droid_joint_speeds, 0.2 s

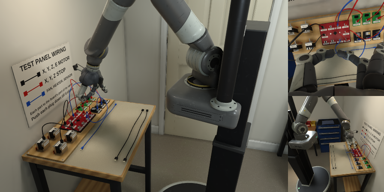R joints -51 34 -40 119 -123 -25 -111, 591 145 167, 32 3 -95, 4 -100 -2, 6, tips 0 -16 158, 30 123 159, 0 13 160, -30 121 161. Torso joints 844. Base. Camera -155 898 694, 43 -78 -45, -88 -48 -1

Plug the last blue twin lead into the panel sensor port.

[-0.36, -0.07, -0.41, 0.21, -0.09, -0.16, 0.77, 0.96, 0.000, 0.000, 0.000, 0.000, 0.002, -0.006, 0.000, 0.000, 0.000, 0.000, 0.000, 0.000, 0.000, 0.000, 0.000, 0.00]
